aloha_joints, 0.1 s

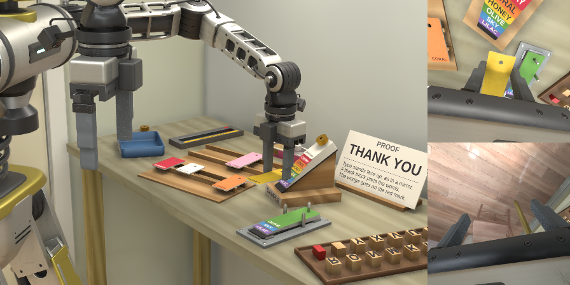R joints -10 129 21 116 -52 80 -147, 351 -306 330, 0 0 -100, 0 100 0, 110. L joints 93 46 -112 84 -85 71 92, 498 277 93, -1 0 -100, 82 -58 -1, 45. Torso joints 435. Base. Camera 674 -1071 608, -22 92 -32, 97 23 1
[1.630, 0.805, -1.952, 1.468, -1.489, 1.246, 1.597, 0.41, -0.180, 2.257, 0.365, 2.016, -0.907, 1.395, -2.564, 1.00, 0.435, 0.000, 0.000, 0.000]

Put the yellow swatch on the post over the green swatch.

[1.581, 0.631, -1.915, 1.244, -1.449, 1.256, 1.513, 0.40, -0.180, 2.256, 0.364, 2.016, -0.907, 1.395, -2.564, 1.00, 0.435, 0.000, 0.000, 0.000]
